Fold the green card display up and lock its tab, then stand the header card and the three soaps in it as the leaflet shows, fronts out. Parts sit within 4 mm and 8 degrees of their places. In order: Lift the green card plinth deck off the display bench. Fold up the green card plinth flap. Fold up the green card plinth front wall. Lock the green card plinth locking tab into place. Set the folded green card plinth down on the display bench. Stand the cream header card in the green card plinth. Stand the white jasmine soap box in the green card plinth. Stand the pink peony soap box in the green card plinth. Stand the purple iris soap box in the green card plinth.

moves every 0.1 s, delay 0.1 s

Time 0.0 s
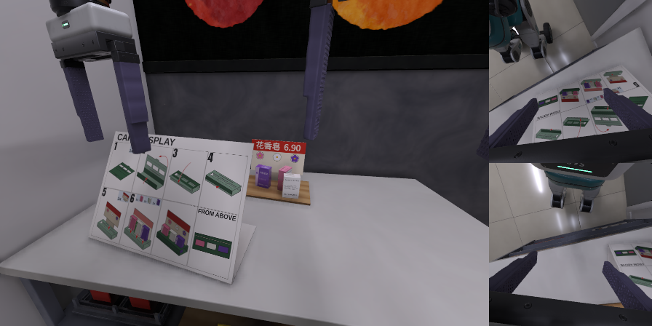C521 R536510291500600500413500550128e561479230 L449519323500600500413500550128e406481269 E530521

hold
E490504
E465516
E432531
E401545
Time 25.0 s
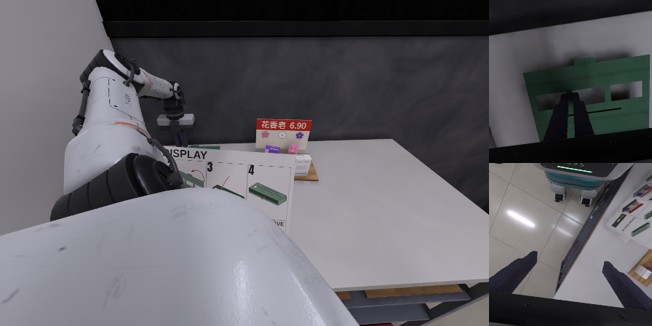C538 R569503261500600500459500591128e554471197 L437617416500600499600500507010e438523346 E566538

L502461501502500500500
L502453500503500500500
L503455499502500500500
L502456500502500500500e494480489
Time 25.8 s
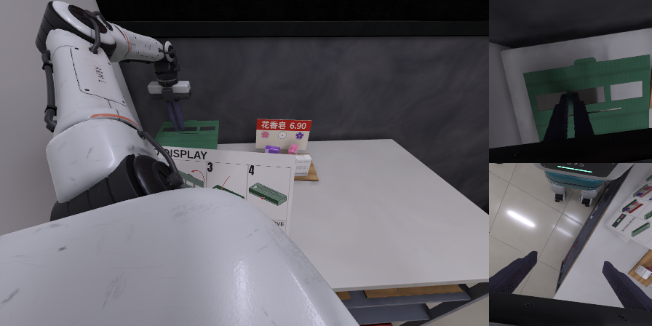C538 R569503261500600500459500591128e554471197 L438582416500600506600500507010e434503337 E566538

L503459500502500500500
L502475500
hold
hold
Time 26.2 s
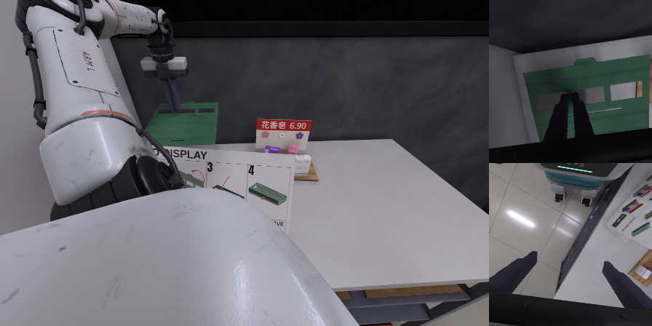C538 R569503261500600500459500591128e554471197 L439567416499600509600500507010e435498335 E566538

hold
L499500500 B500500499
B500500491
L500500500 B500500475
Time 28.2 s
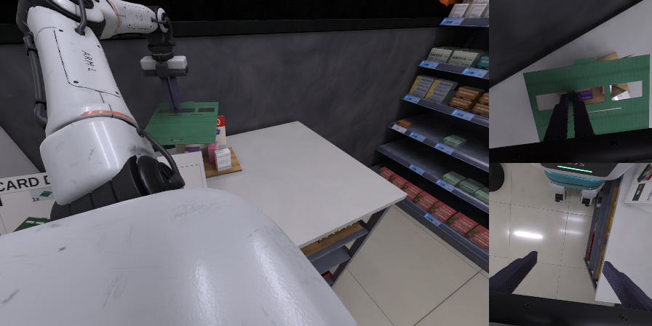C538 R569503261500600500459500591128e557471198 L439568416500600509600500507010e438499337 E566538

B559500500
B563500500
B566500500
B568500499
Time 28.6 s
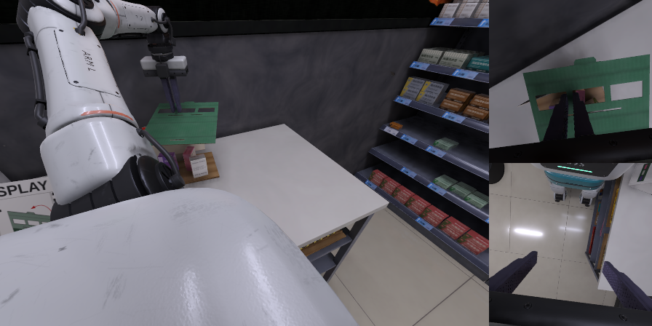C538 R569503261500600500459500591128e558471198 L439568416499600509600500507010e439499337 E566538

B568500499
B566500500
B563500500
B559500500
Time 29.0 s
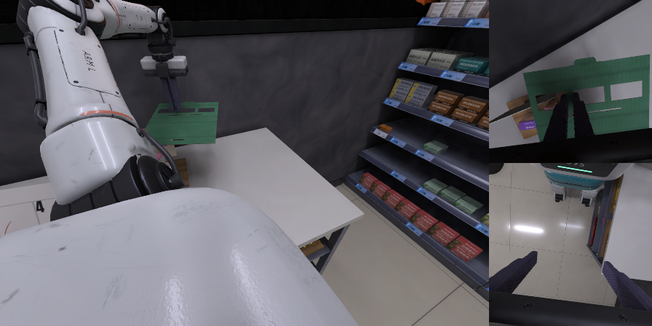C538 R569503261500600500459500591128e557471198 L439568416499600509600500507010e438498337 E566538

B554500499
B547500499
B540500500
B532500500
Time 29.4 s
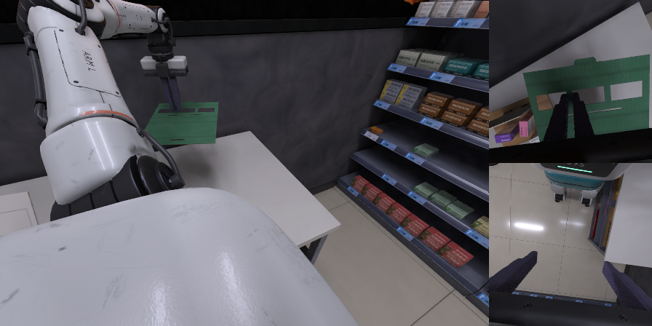C538 R569503261500600500459500591128e556471197 L439568416499600509600500507010e437498336 E566538

B523500500
B513500500
B504500502
B500500511
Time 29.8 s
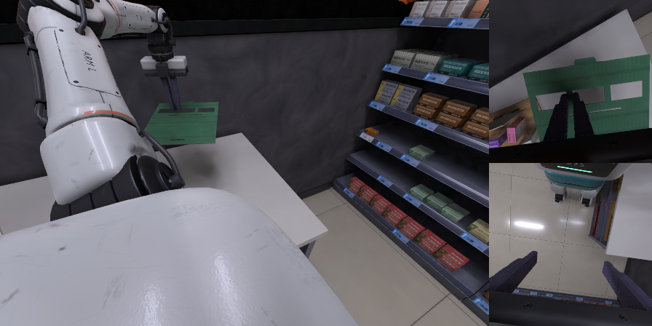C538 R569503261500600500459500591128e554471196 L439568416499600509600500507010e435498335 E566538

B499500526
R499500501 L499500500 B500500542
L498501500 B501500555
R499500501 B501500564
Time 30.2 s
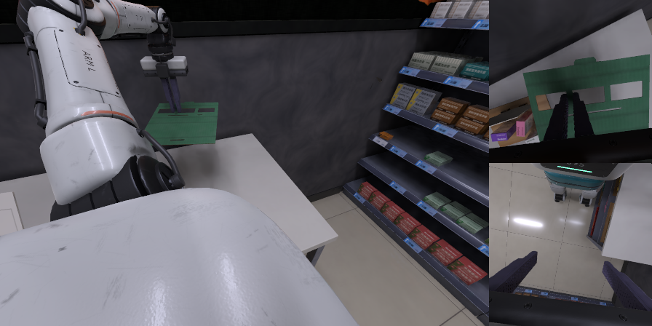C538 R569503261500600500459500591128e555471198 L439568416499600509600500507010e432498334 E566538

L499500500 B500500567
B500500567
B500500562
B500500553
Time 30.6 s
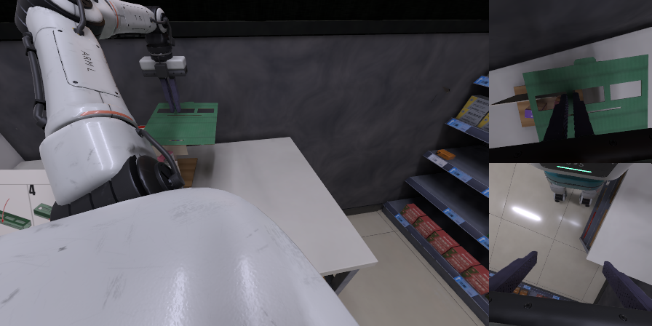C538 R569503261500600500459500591128e555471198 L438568416500600509600500507010e432499334 E566538

B500500540
B500500525
L502499500 B500500510
R501500499 L503499500
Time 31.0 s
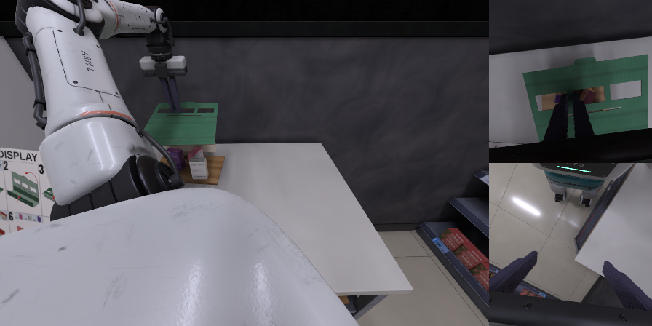C538 R569503261500600500459500591128e554471197 L439568416500600509600500507010e435499335 E566538

L502500500
hold
hold
hold
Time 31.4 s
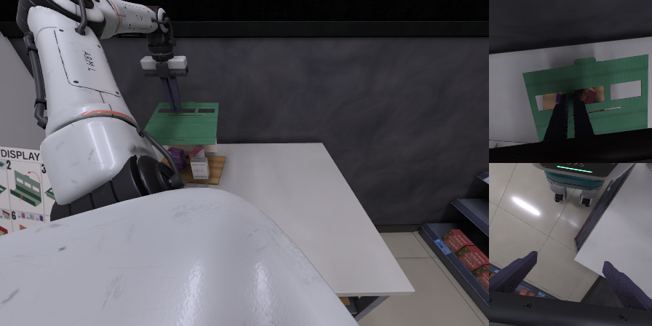C538 R569503261500600500459500591128e554471197 L439568416499600509600500507010e435498335 E566538

hold
hold
R502501500
R506502500500499499500
R511504499501499497500
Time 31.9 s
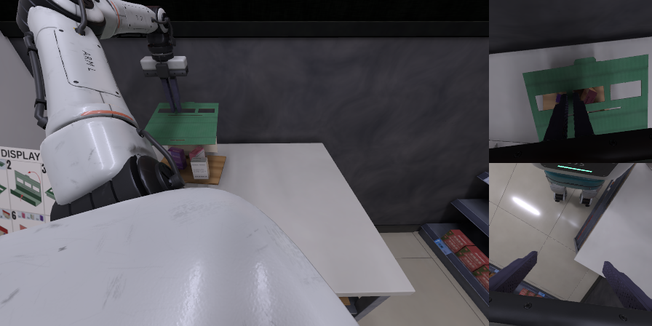C538 R570503261500600500459500591128e555471196 L439568416499600509600500507010e435499335 E566538

R516505498502499496500
R522507497502498494500
R528509496501497493500
R533511495501495492500
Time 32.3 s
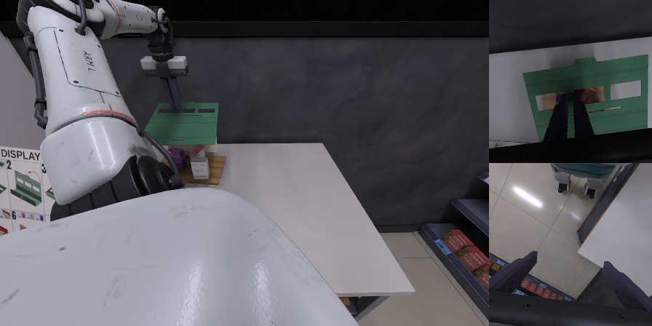C538 R579506260509600502456502590128e558471192 L439568416499600509600500507010e435499335 E566538

R537513494502494490500
R541514492502493489500e510500479
R545515490501492488500e510500478
R547517489500490487500e512502475
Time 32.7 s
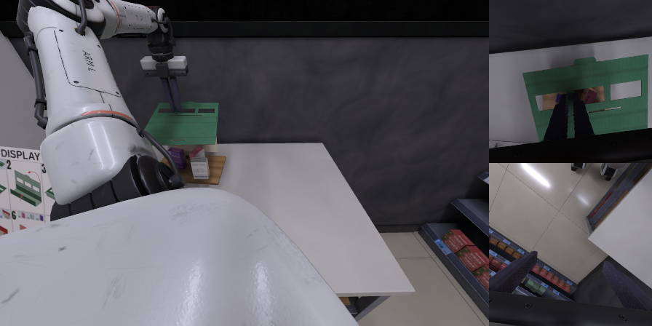C538 R597513257524597506447507585128e563471183 L439568416499600509600500507010e435499335 E566538

R548519487500487486500e514505472
R548520486499485484500e514507470
R547522486498482483500e514508468
R545523489498479483500e514510466
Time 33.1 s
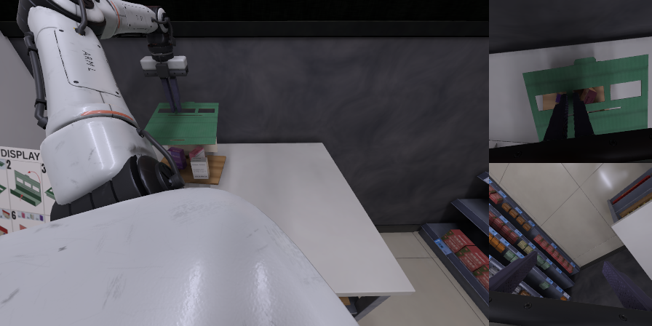C538 R618522251543589513432523570128e570474171 L439568416499600509600500507010e435499335 E566538

R544524494498475482500e515514465
R542523501499472480500e515517466
R537518509501471480500e514518469
R531512516503471480500e513519474
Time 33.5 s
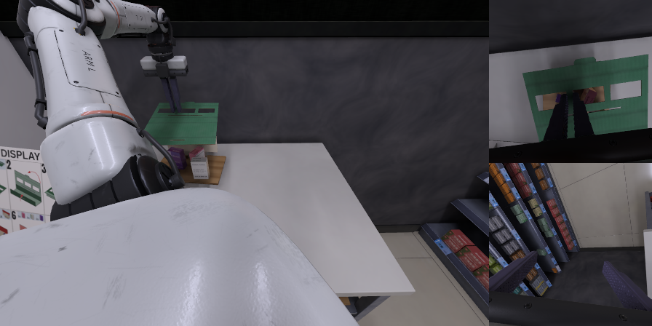C538 R637532251558574533420545538128e576481157 L439568416499600509600500507010e435499335 E566538

R526507521505472480500e513520478
R522502524506473479500e513520481
R517497524506473479500e512521484
R511493523507474478500e511522485
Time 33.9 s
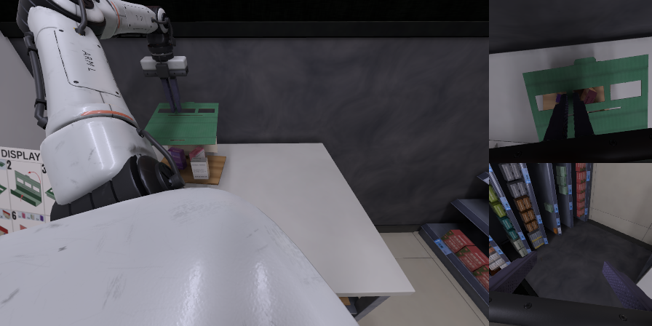C538 R646534261557553563427568509128e582490148 L439568416499600509600500507010e435499335 E566538

R505488521510475478500
R498486517511476478500
R493483513512477478500
R487482508512478478500
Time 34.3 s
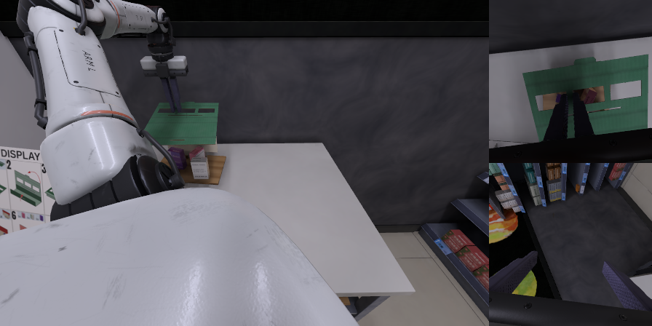C538 R645528269542524588453588498128e586501142 L439568416499600509600500507010e435499335 E566538

R481481501512478478500
R477484494512479479500e505530483
R474487488512480481500e505534483
R473494481511481482500e501531482
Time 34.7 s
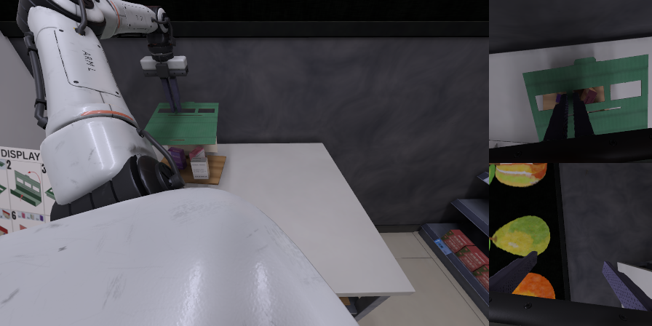C538 R636521267515498599483598505128e589514135 L439568416499600509600500507010e435499335 E566538

R473499476509482482500e499527484
R474505473506484483500e498525486
R474511471504485484500e496522486
R476516470502486485500e495519487
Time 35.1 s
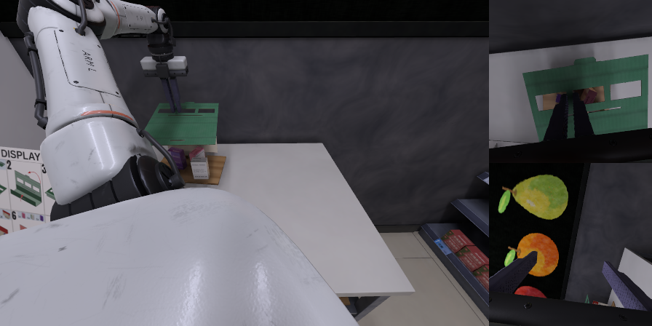C538 R624523255489487599507599513128e588525128 L439568416499600509600500507010e435499335 E566538

R478519470501488487500e494519487
R480521471499489489500e495516490
R482522473498489490500e494513490
R485521475498491492500e495510492
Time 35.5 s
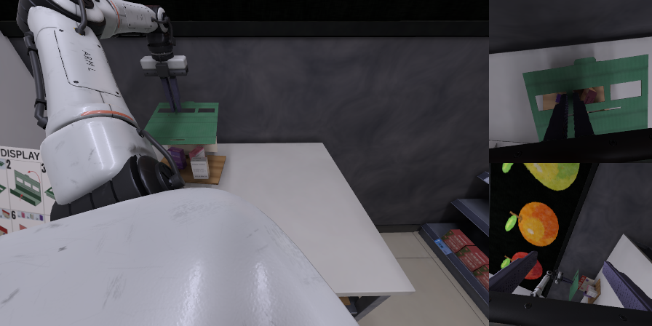C538 R615532242470492595523596515128e585532122 L439568416499600509600500507010e435498335 E566538

R487520477498492493500e495507493
R489518481497493494500e496507494
R492514485497495496500
R494510489498496497500
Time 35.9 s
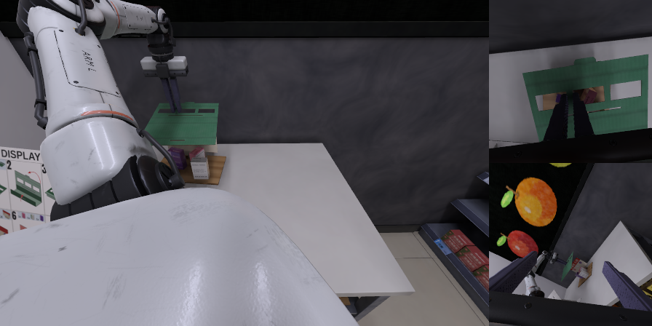C538 R610541233461498592530594514128e582535119 L439568416499600509600500507010e435499335 E566538

R496507493
hold
R500501499
R500500500
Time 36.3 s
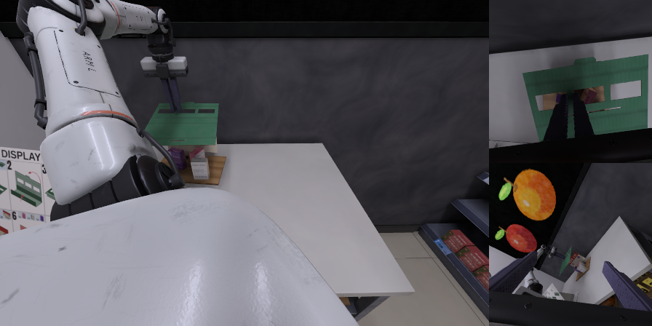C538 R609542231459500591531594514128e582535119 L439568416499600509600500507010e435499335 E566538

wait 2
Le497505500
Le491512501
Le488517501
Le488518502
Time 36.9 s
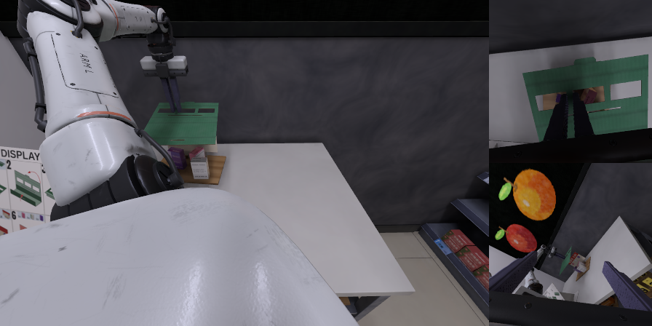C538 R609542231459500591531594514128e582535119 L439568416500600509600500506010e432503335 E566538

Le490519503
Le492519503
Le493520504
Le494520504
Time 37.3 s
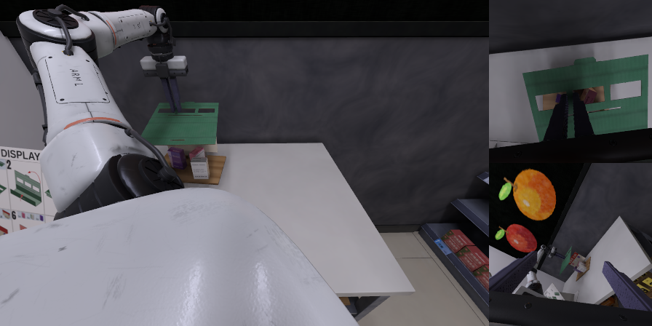C538 R609542231459500591531594514128e582535119 L439567416500600509600500506010e428511337 E566538

Le496520504
Le498520505
Le500519506
hold
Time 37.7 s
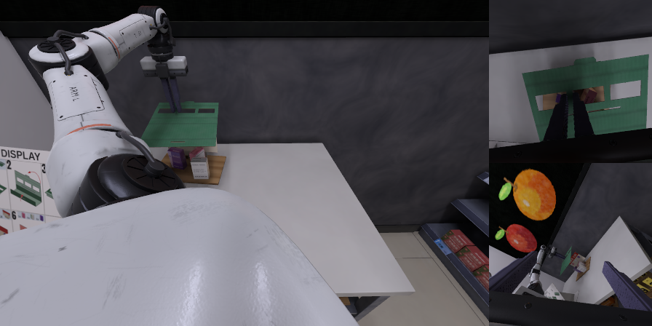C538 R609542231459500591531594514128e582535119 L439568416500600509600500507010e426520339 E566538

hold
hold
R497504507500500501490 L501500499
R495507515500499501479 L501501498500501500500
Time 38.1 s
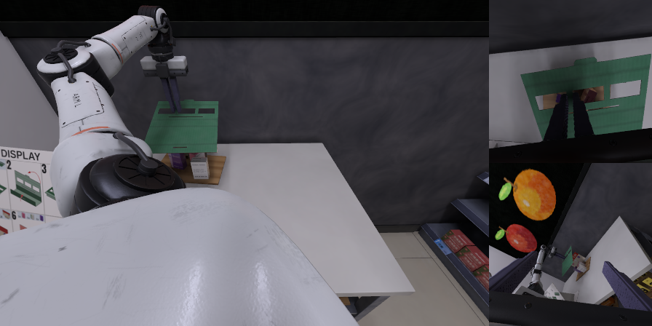C538 R609542232459500591531594514128e582535119 L439568416499600509600500507010e427520339 E566538

R494509518500499501500 L502501497500502500500
R494508517500500502477 L504501496500503500500
R493509516 L505501493500504500500
R493509517500500502489 L506501491500505499500
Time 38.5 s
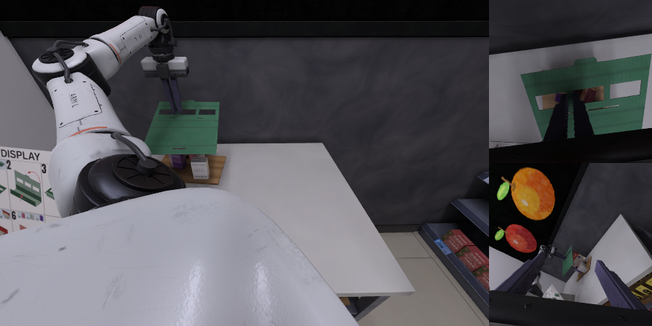C538 R606546239459499591528595514097e585537122 L440568414499600509600500503010e424520337 E566538

R493509517 L507502490500506499500
R493509516499500501490 L508502489500506499500
R493509516499500501500 L511503486500507499500
R493509516500500502490 L512503485500508499500
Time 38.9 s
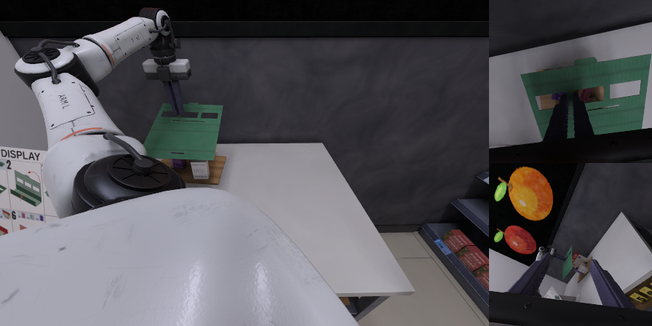C538 R603550246458498591526595514076e587539126 L444569410501600510600500494010e420520333 E566538

R493509517 L514504484500510499500
R493509517500500501489 L515505482500511499500
R493510516e506501510 L518505481500511499500e491505492
R493510516500500501491 L520505480500512499500
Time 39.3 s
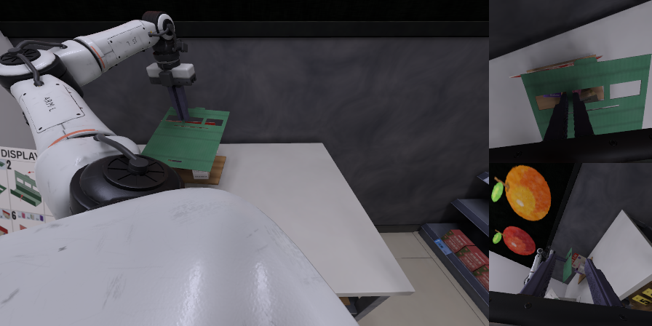C538 R600554254458497591524596514055e590541131 L450571402503599510598499479010e416520329 E566538

R493509516 L521506480500513500500
R493510516500500501494 L522507479500513499500
R493509516 L524507479500512499500
R493510516499500501494 L524506480500512499500
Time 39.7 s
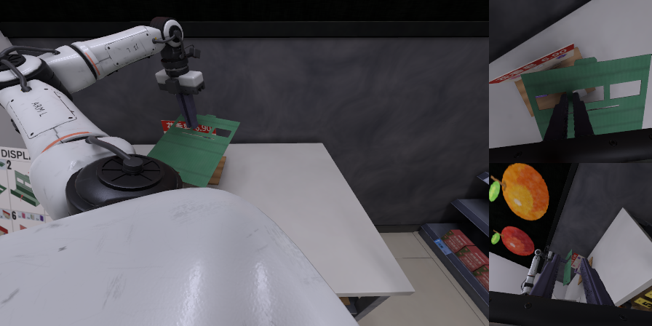C538 R597559261458496590523596515040e592544136 L460574393506599510592499460010e413521326 E566538

R493509516 L525507481499513499500
R493510517 L527508482499513499500
R493510517500500500500 L528508482500512499500
R493509516 L529508482500511499500e503505505
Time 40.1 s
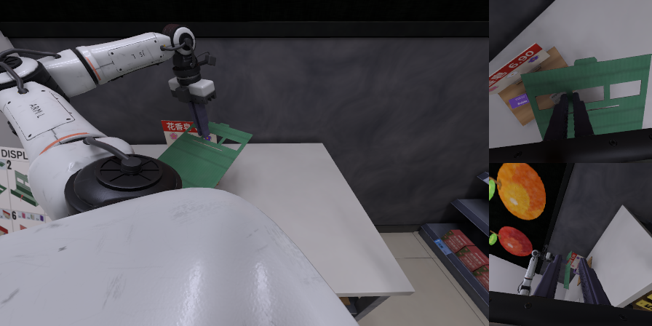C538 R593563268457497590522597514034e594547141 L471577385508599509582498443010e414522327 E566538

R492509516 L530507483500511499500e505507508
R493509516 L530507484500511499500
R493509516 L532508484500511499500
R493510516 L533508485500511499500
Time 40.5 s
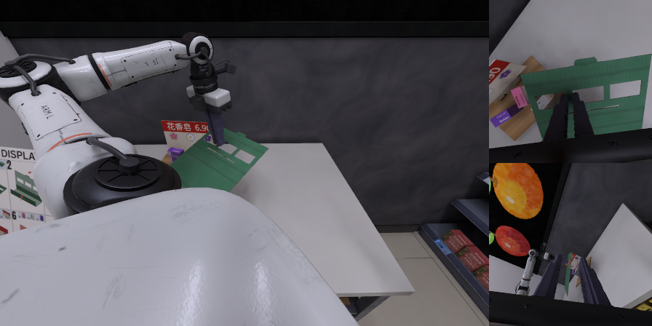C538 R590567275457497590522597514034e596550147 L485580378511599508572498431010e417524331 E566538

R493510516500499500500 L534507486500510499500
R492509517 L535507486500509499500
R492509517 L537507487501508499500
R493509516e502504514 L538506488501508499500
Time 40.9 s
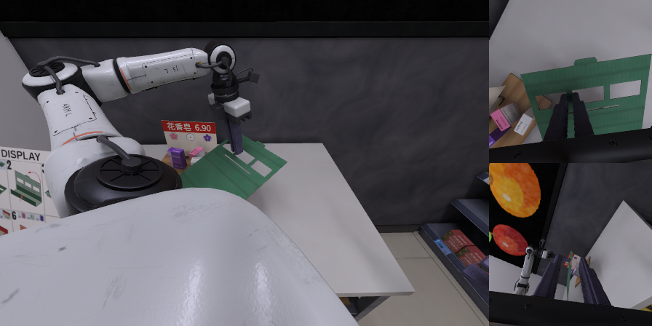C538 R587571283456497590522597514034e596554153 L500584371513599506561497420010e424526338 E566538

R493509516 L539506489500508499500
R493509517 L539506490500507500500
R493509517499500499500 L540504491500506500500
R493509516 L540503492500505499500
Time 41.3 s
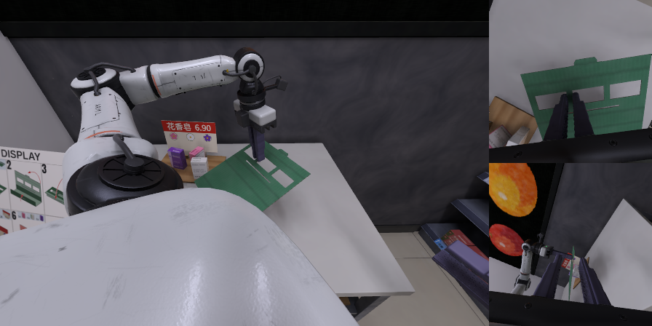C538 R583575290456497590522597514034e597556160 L517586367514599505551498414010e438531348 E566538

R493509516 L537502493500504499500
R492509517500500499500 L535501493501503499500
R493509517 L532500494501503499500
R493509516500500499500 L529500496
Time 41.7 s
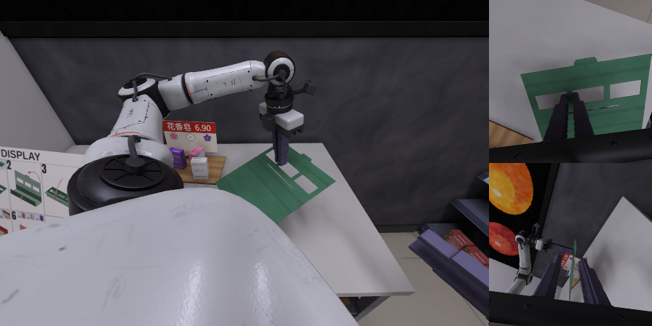C538 R580579298456498590523596514034e596559167 L534587364515599505546498411010e452537353 E566538

R493508517 L526500497500501500500
R493508517500500499500 L523499497
R493508517 L520499497
R493508517500500498500 L517499498
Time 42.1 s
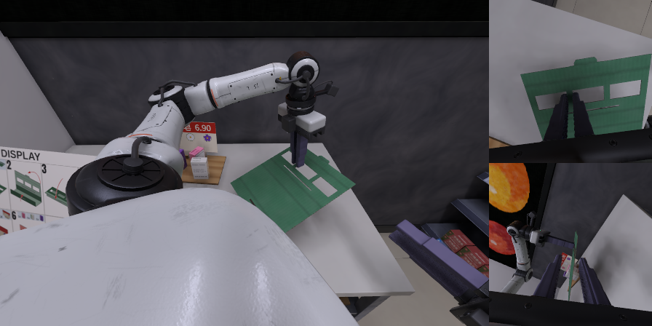C538 R577583305455498589525596514034e595562175 L544587362515599504545497411010e463541355 E566538

R493507517 L513499499e512500501
R493507518499499499500 L510499499e509498501
R493507518499499498500 L507499499
R494506516 L504499499
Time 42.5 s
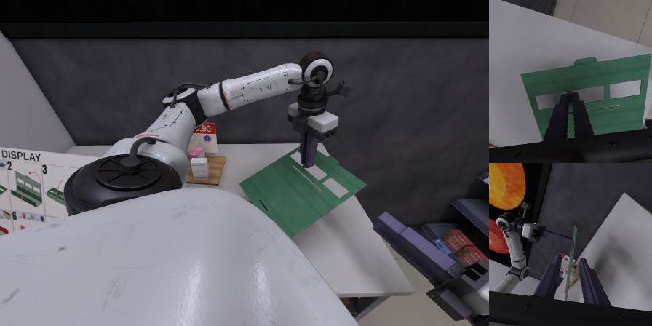C538 R574586313454500589526595514034e593564183 L550586362515599505545498411010e468541356 E566538

R496503510 L502500499500501500500
R498502503
L500500500
hold
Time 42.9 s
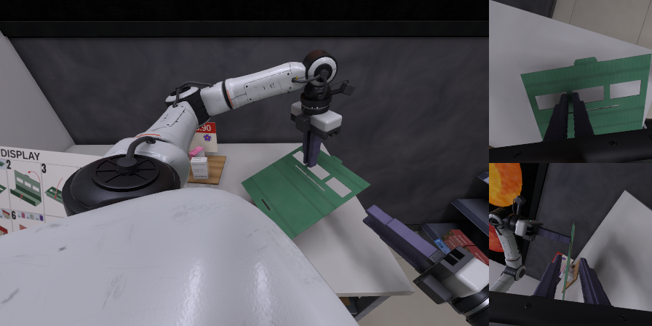C538 R572587316454500589527595514034e593564185 L551586361515599505544498410010e469541356 E566538

R499500503500500500497
R491500518e495500517
R483500533e490501531
R479501541e485502537
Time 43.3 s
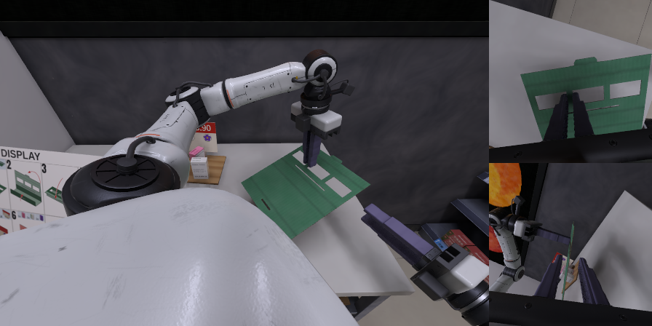C538 R570587322454500589527595514031e590565193 L551586362515599505544498410010e469541356 E566538

R480501540e482502538
R481500537500501500500e481501535
R483500534e480500532
R485501532
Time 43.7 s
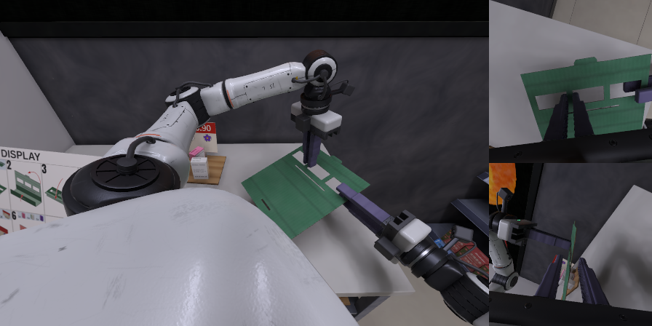C538 R561587339454500589527595514031e582565209 L551586361515599505544498410010e469541356 E566538

R486501528
R491500517
hold
hold
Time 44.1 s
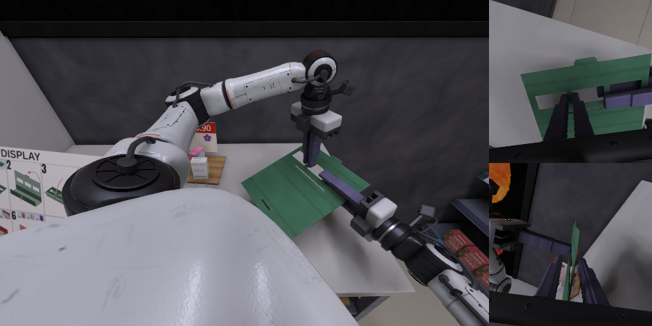C538 R556587348454500589527595514031e575565217 L551586361515599505544498410010e469541356 E566538

R501500499500501500469
R500500500
hold
hold
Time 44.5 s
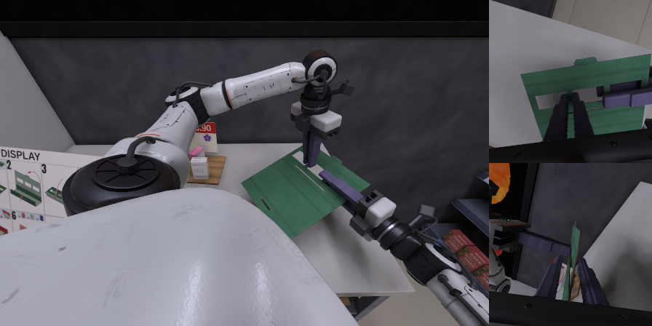C538 R556587348455500589528595514030e576565217 L551586361515599505544498410010e469541356 E566538

hold
hold
hold
hold
L500500500500500500510
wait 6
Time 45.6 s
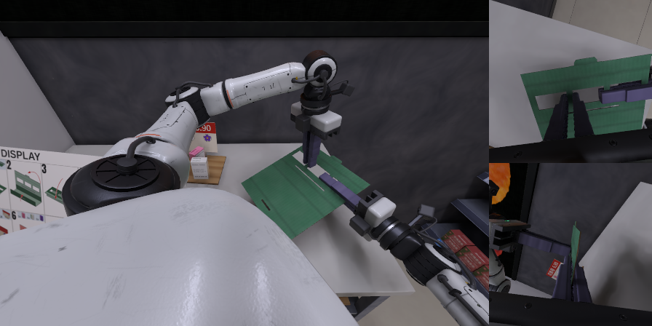C538 R556587348455500589527595514001e576565217 L551586361515599505544498410010e469541356 E566538

hold
hold
hold
L499495499498499499500
L498485498496499498500
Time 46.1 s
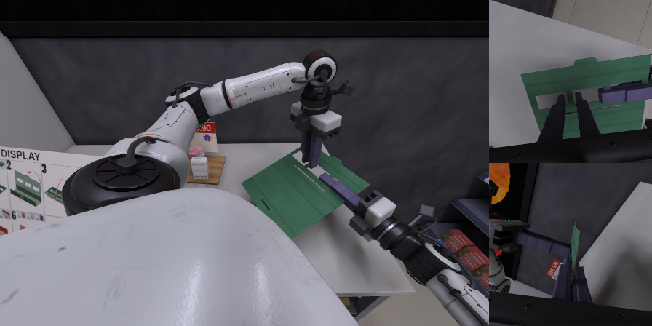C538 R556587348455500589528595514001e576565217 L551586361515599504544497410020e468541356 E566538

R500499499 L501479497492497497500
R501498497 L508480496486496495500
R505492490 L517477490483495494480
R510482479 L525470480482495494500
